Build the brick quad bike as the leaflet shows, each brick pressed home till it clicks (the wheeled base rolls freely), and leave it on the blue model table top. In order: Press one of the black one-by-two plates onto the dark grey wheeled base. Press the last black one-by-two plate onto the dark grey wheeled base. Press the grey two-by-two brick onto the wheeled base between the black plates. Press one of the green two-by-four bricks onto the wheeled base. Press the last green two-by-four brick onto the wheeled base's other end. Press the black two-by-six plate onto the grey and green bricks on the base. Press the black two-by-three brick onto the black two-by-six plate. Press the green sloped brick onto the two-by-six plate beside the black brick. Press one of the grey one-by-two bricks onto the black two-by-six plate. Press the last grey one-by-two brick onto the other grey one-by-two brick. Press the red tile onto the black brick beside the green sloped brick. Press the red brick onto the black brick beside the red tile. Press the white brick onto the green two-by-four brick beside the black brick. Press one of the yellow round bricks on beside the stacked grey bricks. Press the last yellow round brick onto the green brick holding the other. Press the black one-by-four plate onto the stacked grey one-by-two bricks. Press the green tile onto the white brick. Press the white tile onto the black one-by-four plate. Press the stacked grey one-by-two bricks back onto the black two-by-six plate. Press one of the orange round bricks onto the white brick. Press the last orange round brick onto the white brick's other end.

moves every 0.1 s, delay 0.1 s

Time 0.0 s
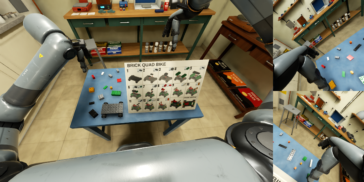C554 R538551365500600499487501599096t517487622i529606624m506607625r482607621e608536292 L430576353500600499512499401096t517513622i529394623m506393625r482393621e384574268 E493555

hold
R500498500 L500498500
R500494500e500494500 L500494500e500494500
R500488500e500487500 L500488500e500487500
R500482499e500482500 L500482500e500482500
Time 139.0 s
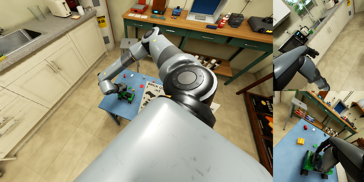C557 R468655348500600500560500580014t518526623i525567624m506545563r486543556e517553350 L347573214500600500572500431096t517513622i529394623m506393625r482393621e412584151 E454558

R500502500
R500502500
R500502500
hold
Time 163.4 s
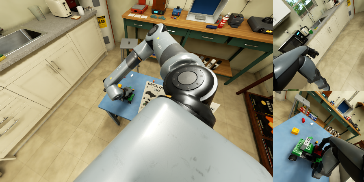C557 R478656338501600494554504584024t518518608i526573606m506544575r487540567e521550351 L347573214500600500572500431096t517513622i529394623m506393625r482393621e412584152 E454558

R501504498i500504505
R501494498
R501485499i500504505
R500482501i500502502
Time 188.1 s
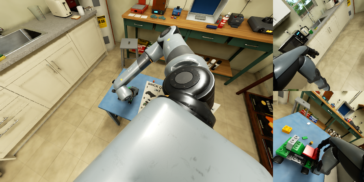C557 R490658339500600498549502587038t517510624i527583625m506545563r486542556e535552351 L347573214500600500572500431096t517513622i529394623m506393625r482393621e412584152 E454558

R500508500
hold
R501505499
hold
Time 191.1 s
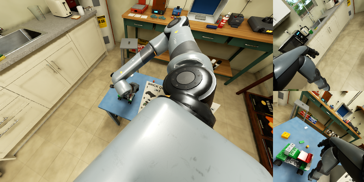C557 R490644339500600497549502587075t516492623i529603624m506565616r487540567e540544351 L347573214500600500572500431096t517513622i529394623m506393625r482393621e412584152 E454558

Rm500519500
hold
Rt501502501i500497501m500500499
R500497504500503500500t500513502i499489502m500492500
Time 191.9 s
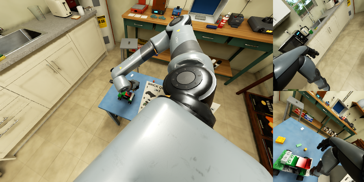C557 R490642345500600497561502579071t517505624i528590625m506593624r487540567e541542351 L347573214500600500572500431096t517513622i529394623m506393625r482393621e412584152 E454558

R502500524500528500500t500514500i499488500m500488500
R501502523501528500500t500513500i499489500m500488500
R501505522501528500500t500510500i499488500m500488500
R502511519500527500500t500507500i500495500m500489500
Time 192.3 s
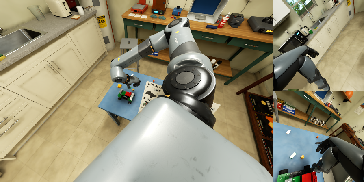C557 R491642354500600499588501548042t517519624i526576625m506578624r487540567e540544351 L347573214500600500572500431096t517513622i529394623m506393625r482393621e412584151 E454558

R501515517500527500500t500502500i499494500m500495500
R501518514501527500500t500499500i500498500m500499500
R500520510501528500500t501505498i500495499m500498499r500500499
R500522507500527500500t500502500i500499500m500498500r500501500
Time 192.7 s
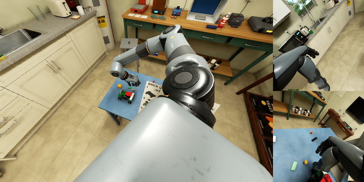C557 R491648361500600499599500514031t517523624i526570625m506571624r487540567e537551351 L347573214500600500572500431096t517513622i529394623m506393625r482393621e412584151 E454558

R501523505500527500500t500505499i500497499r500500499
R501523503500524500500t500507499i500496499m500497499r500500497
R500523502500517500500t500499500i500501500m500499500r500500501
R500519501501510500500
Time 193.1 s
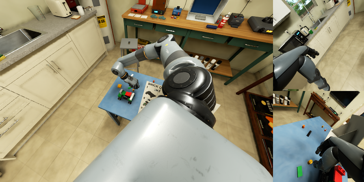C557 R491659363501600499596499472021t517529623i525566624m506568624r487540565e533559350 L347573214500600500572500431096t517513622i529394623m506393625r482393621e412584151 E454558

R500512500m500501501r500500502
R500507500
R500504500500500501500
R500503500
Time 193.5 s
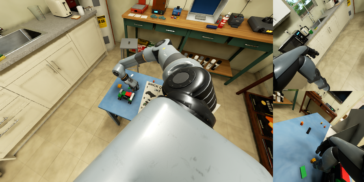C557 R491664364501600500594500466027t517525623i526569624m506569625r487540567e530564349 L347573214500600500572500431096t517513622i529394623m506393625r482393621e412584152 E454558

hold
hold
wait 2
R500505500
R500511500
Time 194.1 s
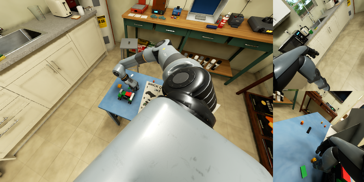C557 R491665363500600500594500466028t517525623i526569624m506569625r487540567e530564348 L347573214500600500572500431096t517513622i529394623m506393625r482393621e412584152 E454558

R501512499
R501510500
R500507500
R500504500
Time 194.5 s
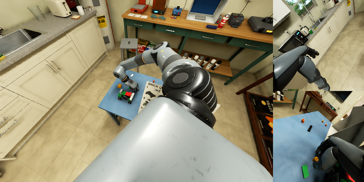C557 R491669363500600500594500466028t517525623i526569624m506569625r487540567e529567348 L347573214500600500572500431096t517513622i529394623m506393625r482393621e412584151 E454558

R500501500
hold
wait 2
Rt500505500i500496500m500495500
hold
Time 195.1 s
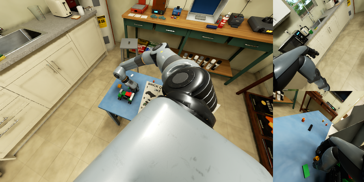C557 R491670363500600500594500466028t517525623i526569624m506569625r487540567e528567347 L347573214500600500572500431096t517513622i529394623m506393625r482393621e412584151 E454558

Ri500496500m500495500
Rt500504500i500496500m500495500
Ri500496500m500495500
Rt500503500i500495500m500495500
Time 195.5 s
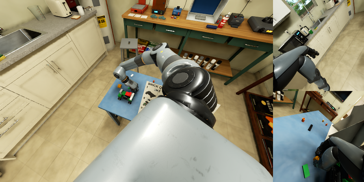C557 R491670363500600500594500466017t517530623i525564625m506563625r487540567e528567347 L347573214500600500572500431096t517513622i529394623m506393625r482393621e412584151 E454558

Rt500503500i500495500m500495500
Rt500504500i500495500m500495500
Rt500499500i500499500m500497500
Rt501507498i500497499m500497498r500500499
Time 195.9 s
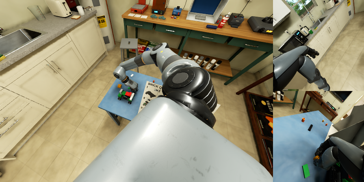C557 R491670363500600500594500466010t517532624i525559625m506557625r487540567e528567347 L347573214500600500572500431096t517513622i529394623m506393625r482393621e412584152 E454558

Rt502515495i499493497m500494496r500500497
Rt502519494i499492497m500493496
R500496500t501517494r500500497
R500489500i499490497m500493497r500500497
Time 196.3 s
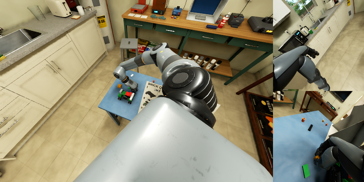C557 R491670363500600500594500466007t517534623i525559625m506556624r487540564e528567347 L347573214500600500572500431096t517513622i529394623m506393625r482393621e412584151 E454558

R500479500500501500500t501517494r500500497
R499470499500504500500m500492496r500500497
R496462499499510499500e507479505
R490456499499519499500t502518494i499489496m500491496r500501497
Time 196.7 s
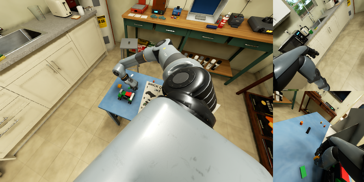C557 R491662363500600500593500464006t517535623i525559625m506556624r487540561e532563349 L347573214500600500572500431096t517513622i529394623m506393625r482393621e412584151 E454558

R481458497499525499500
R470465495499527499500r500501498
R461475494499527499500t502518493r500501498
R455487492498527499500
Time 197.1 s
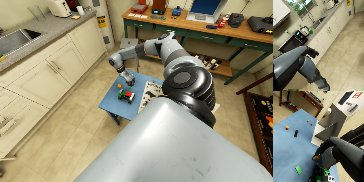C557 R483645362501600499576499435006t517535623i525559625m506556624r487541558e531557350 L347573214500600500572500431096t517513622i529394623m506393625r482393621e412584152 E454558

R452496490498527500500
R451500488499527500500
R462501481499527500500
R481502470500526500500
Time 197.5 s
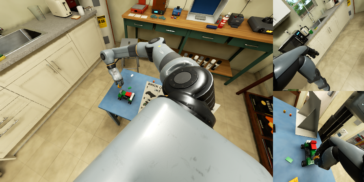C557 R463641358502600497545496411006t517535623i525559625m506556624r486542556e520562348 L347573214500600500572500431096t517513622i529394623m506393625r482393621e413584151 E454558

R498508468500522501500
R507519476499514501500
R508526486499507501500
R504526494
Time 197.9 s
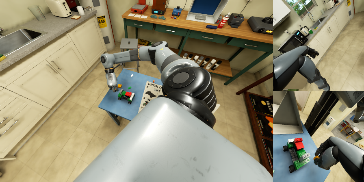C557 R459645347501600496515496401006t517535623i525559625m506556624r486542556e525566348 L347573214500600500572500431096t517513622i529394623m506393625r482393621e412584152 E454558

R501520499
R500513500
R501507500
R501505500
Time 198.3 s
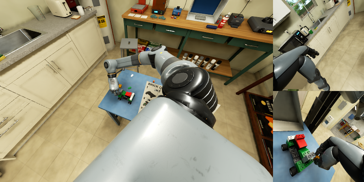C557 R460654345501600495513495401006t517535623i525559625m506556624r486542556e526570346 L347573214500600500572500431096t517513622i529394623m506393625r482393621e413584151 E454558

hold
hold
hold
hold
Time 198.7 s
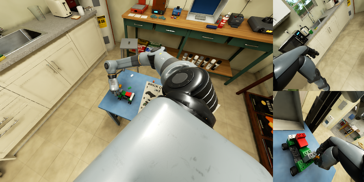C557 R460655345501600495513495401006t517535623i525559625m506556624r486542556e525571346 L347573214500600500572500431096t517513622i529394623m506393625r482393621e412584151 E454558

hold
hold
Rt503518494i499488495r500501500
hold
hold
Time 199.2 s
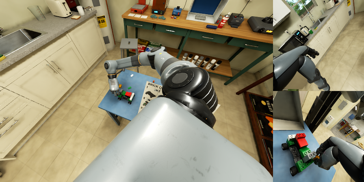C557 R460655345501600495513495401006t517535623i525559625m506556624r486543556e525571346 L347573214500600500572500431096t517513622i529394623m506393625r482393621e412584151 E454558

R501502500500500499500
R502504500499500498500
R501504500499500498500
R500503501
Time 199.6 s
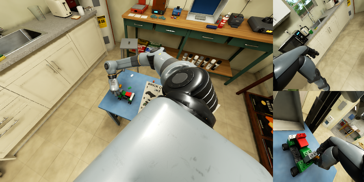C557 R461656345502600494513494401006t517535623i525558624m506555624r486543556e524571346 L347573214500600500572500431096t517513622i529394623m506393625r482393621e412584151 E454558

R500502501
R501502500
R501502499
R500502500
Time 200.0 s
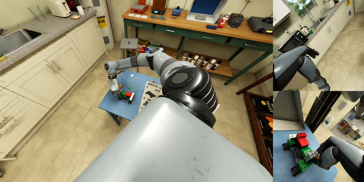C557 R461657345503600494513494401006t517535623i525558624m506555624r486543556e523572346 L347573214500600500572500431096t517513622i529394623m506393625r482393621e412584151 E454558

R500502500
hold
hold
R500503500
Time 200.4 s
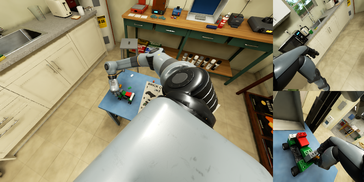C557 R461657345503600495513494401006t517535623i525558624m506555624r486543556e523572345 L347573214500600500572500431096t517513622i529394623m506393625r482393621e412584152 E454558

R500504500
R500505500
R500505500
hold
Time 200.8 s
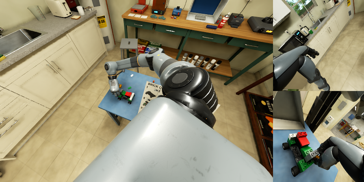C557 R461658345503600494513494401006t517535623i525558624m506555624r486543556e523572345 L347573214500600500572500431096t517513622i529394623m506393625r482393621e412584152 E454558

hold
hold
Rt502519493m500493497
hold
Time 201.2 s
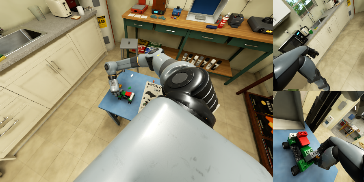C557 R460658345503600495513494401006t517535623i525558624m506555624r486543556e523573345 L347573214500600500572500431096t517513622i529394623m506393625r482393621e412584152 E454558

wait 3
R501503500t501509497i500494498m500496498
R501501500t500499500i500499500m500499500
Ri500501500m500501500
R501500500t500499500i500502500m500502500
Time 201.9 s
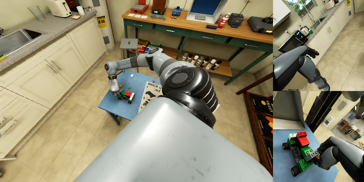C557 R461658345503600495513494401007t517534623i525559625m506556624r486543556e523572345 L347573214500600500572500431096t517513622i529394623m506393625r482393621e412584152 E454558

R501494500t500499500i500502500m500503500
R500486500t500498500i500502500m500503500
R499477500t500495500i500504500m500507500r500498504
R500474500t500497500i500503500r500497506
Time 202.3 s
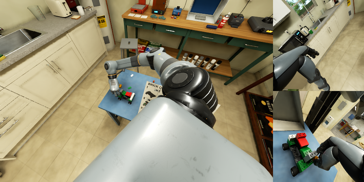C557 R461655345503600495513494401012t517532623i525562625m506559624r486543556e524571346 L347573214500600500572500431096t517513622i529394623m506393625r482393621e412584151 E454558

R500479500r500498507
R500486500r500499506
R500490500r500500504
R500492500
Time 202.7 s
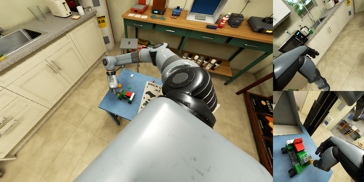C557 R461646345503600495513494401019t517529623i525565625m506565625r487540564e527567348 L347573214500600500572500431096t517513622i529394623m506393625r482393621e412584152 E454558

Rr500500501
R500498500r500500501
hold
hold
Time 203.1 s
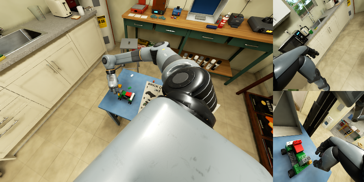C557 R461644345503600495513494401020t517529623i525565625m506565625r487540566e527566348 L347573214500600500572500431096t517513622i529394623m506393625r482393621e412584152 E454558

R508496500500502500500t500497500i500503500m500503500
R517493500500504500500t500496500i500504500m500504500
R530496501500508500500
R541501501500514500500i500502500
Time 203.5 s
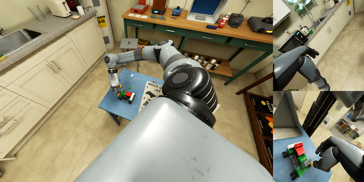C557 R464643345503600495510494401024t517527623i525567625m506567625r487540567e532564348 L347573214500600500572500431096t517513622i529394623m506393625r482393621e413584151 E454558

R553506502501519501500
R560508502501522501500
R563509502500523500500
R563509501500523500500
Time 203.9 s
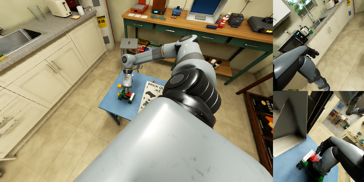C557 R488645346501600496480496402027t517525623i525569625m506569625r487540567e554557345 L347573214500600500572500431096t517513622i529394623m506393625r482393621e412584151 E454558

R563510501501523500500
R562510502501523500500
R563510502501523500500
R563510502501523500500
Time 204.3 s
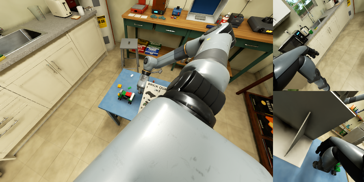C557 R515649346500600497448497415027t517525623i525569625m506569625r487540567e573544336 L347573214500600500572500431096t517513622i529394623m506393625r482393621e412584152 E454558

R563510502501523500500
R562510502501522500500
R562510502501523500500
R562510502501523500500
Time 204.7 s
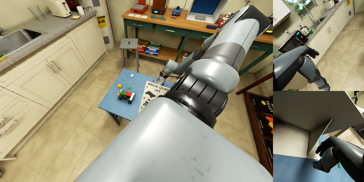C557 R542653347499600498422498437027t517525623i525569625m506569625r487540567e579531330 L347573214500600500572500431096t517513622i529394623m506393625r482393621e412584152 E454558

R561510502501523500500
R559510502501522500500
R554511501501520499500
R545511501501517499500
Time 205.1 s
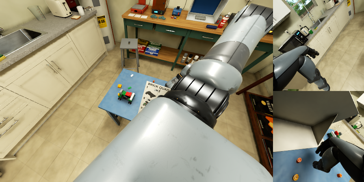C557 R568657348499600499406499466027t517525623i525569625m506569625r487540567e581528327 L347573214500600500572500431096t517513622i529394623m506393625r482393621e412584151 E454558

R534512501501512500500
R524513500500507500500
R512511501
R505509501500501499500
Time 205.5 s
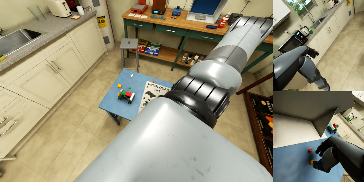C557 R582662348500600500402500482027t517525623i525569625m506569625r487540567e584534326 L347573214500600500572500431096t517513622i529394623m506393625r482393621e412584152 E454558

R500506500
R499504499
R499502500
R500501500
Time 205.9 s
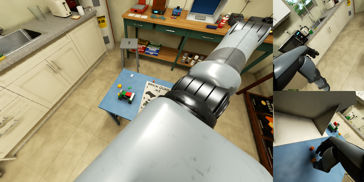C557 R582664348500600500402500482027t517525623i525569625m506569625r487540567e584537326 L347573214500600500572500431096t517513622i529394623m506393625r482393621e412584151 E454558

hold
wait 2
R500506500
R500512500501501500500e499510502
R499513501
